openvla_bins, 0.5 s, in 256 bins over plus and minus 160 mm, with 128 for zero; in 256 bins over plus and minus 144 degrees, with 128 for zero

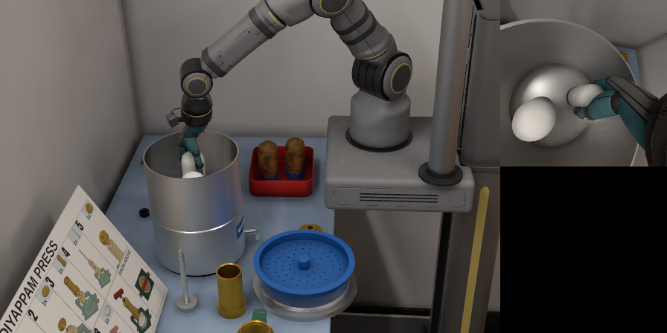R -110 9 1597, 32 94 11, -48 6 88, 51, tips 15 35 104, 19 100 99, 3 99 105. Base. Camera 1780, -5 -85 -53

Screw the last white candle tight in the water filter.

110 129 129 130 171 155 115 126 135 125 128 128 128 128 128 128 128 128 128
